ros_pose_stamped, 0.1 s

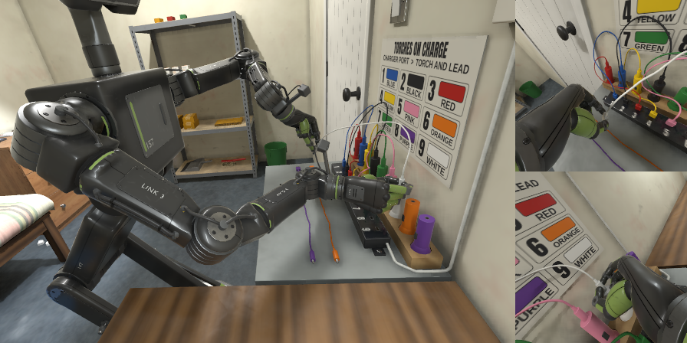R 689 -30 912, 93 34 -14, 36 -92 15, 0, tips 20 36 106, 19 56 107, 7 45 63, -10 43 56, -22 42 51. L 502 202 932, 32 -20 -93, -53 -85 0, 4, tips 12 -33 124, 16 -60 126, 7 -45 64, -10 -43 57, -22 -41 52. Base. Camera 446 -584 1241, -16 88 -44, 99 12 -11
right_pose: {position: {x: 0.6887, y: -0.0302, z: 0.9124}, orientation: {x: -0.730, y: -0.189, z: -0.654, w: 0.063}}
right_gripper: {position: 0.0000}
right_thumb: {thumb_x: 0.0204, thumb_y: 0.0362, thumb_z: 0.1057}
right_index: {index_x: 0.0189, index_y: 0.0563, index_z: 0.1073}
right_middle: {middle_x: 0.0070, middle_y: 0.0450, middle_z: 0.0632}
right_ring: {ring_x: -0.0104, ring_y: 0.0428, ring_z: 0.0561}
right_little: {little_x: -0.0218, little_y: 0.0415, little_z: 0.0512}
left_pose: {position: {x: 0.5021, y: 0.2016, z: 0.9317}, orientation: {x: 0.944, y: -0.267, z: 0.185, w: 0.055}}
left_gripper: {position: 0.0042}
left_thumb: {thumb_x: 0.0124, thumb_y: -0.0335, thumb_z: 0.1242}
left_index: {index_x: 0.0161, index_y: -0.0605, index_z: 0.1262}
left_middle: {middle_x: 0.0066, middle_y: -0.0449, middle_z: 0.0638}
left_ring: {ring_x: -0.0105, ring_y: -0.0428, ring_z: 0.0570}
left_little: {little_x: -0.0219, little_y: -0.0414, little_z: 0.0515}
base: {forward: 0.0000, left: 0.0000, turn_left: 0.000}

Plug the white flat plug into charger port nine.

right_pose: {position: {x: 0.6889, y: -0.0307, z: 0.9117}, orientation: {x: -0.735, y: -0.176, z: -0.650, w: 0.078}}
right_thumb: {thumb_x: 0.0194, thumb_y: 0.0529, thumb_z: 0.0961}
right_index: {index_x: 0.0226, index_y: 0.0384, index_z: 0.0944}
right_middle: {middle_x: 0.0071, middle_y: 0.0450, middle_z: 0.0632}
right_ring: {ring_x: -0.0107, ring_y: 0.0432, ring_z: 0.0566}
right_little: {little_x: -0.0219, little_y: 0.0414, little_z: 0.0517}
left_pose: {position: {x: 0.5027, y: 0.2016, z: 0.9318}, orientation: {x: 0.944, y: -0.267, z: 0.185, w: 0.055}}
left_gripper: {position: 0.0000}
left_thumb: {thumb_x: 0.0135, thumb_y: -0.0420, thumb_z: 0.1222}
left_index: {index_x: 0.0166, index_y: -0.0513, index_z: 0.1236}
left_middle: {middle_x: 0.0065, middle_y: -0.0450, middle_z: 0.0638}
left_ring: {ring_x: -0.0107, ring_y: -0.0430, ring_z: 0.0569}
left_little: {little_x: -0.0215, little_y: -0.0413, little_z: 0.0514}
